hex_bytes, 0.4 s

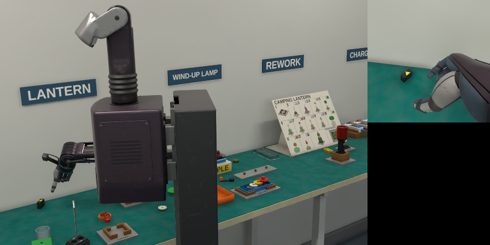R -508 629 1538, -41 91 -7, -15 0 99, 32, tips 13 9 105, 13 69 105, 5 37 62, -8 34 55, -17 33 50. Base. Camera 737, -1 25 97, 100 3 0

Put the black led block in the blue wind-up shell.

8008008008008008009B18008008008008008008008008008008008008008008008F383B803
